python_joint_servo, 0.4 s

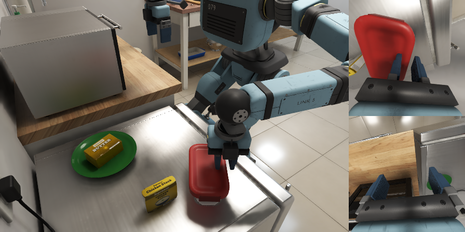R joints 97 7 -84 93 -82 96 -93, 504 80 1117, 0 0 -100, 0 100 0, 94. L joints 67 70 -73 91 82 -86 75, 582 559 927, 0 0 -100, -83 56 0, 26. Torso joints 272. Camera 886 834 1376, -40 -69 -60, -85 52 -3
right.servo_j([1.698, 0.119, -1.467, 1.627, -1.437, 1.681, -1.619])
right.gripper.move(0.094)
left.servo_j([1.175, 1.227, -1.271, 1.583, 1.438, -1.494, 1.314])
left.gripper.move(0.026)
torso.move(0.272)

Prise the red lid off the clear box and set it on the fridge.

right.servo_j([1.698, 0.118, -1.468, 1.626, -1.437, 1.681, -1.620])
left.servo_j([1.177, 1.227, -1.270, 1.583, 1.439, -1.499, 1.315])
left.gripper.move(0.000)
